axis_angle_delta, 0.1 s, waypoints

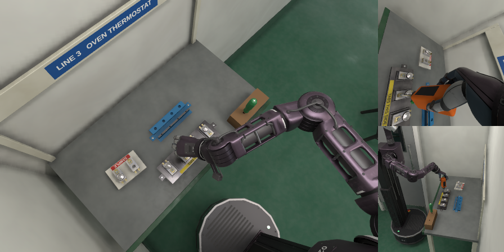R 545 -25 1046, 19 -30 -93, 72 69 -8, 36, tips 18 13 107, 20 62 106, 2 60 104, -12 59 104, -24 79 90. Base. Camera 450 136 1824, 18 -27 -95, -72 -69 6

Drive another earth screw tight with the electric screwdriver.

position: 0.0 -0.1 -0.8; rotation: -0.61 -0.01 0.79 0.4; gripper: 2.2; thumb: -0.3 3.4 -0.8; index: -0.1 -1.5 -0.4; middle: 0.1 -1.3 -0.5; ring: 0.1 -0.8 -0.2; little: 0.0 0.0 0.0
base: 0.0 0.0 0.0
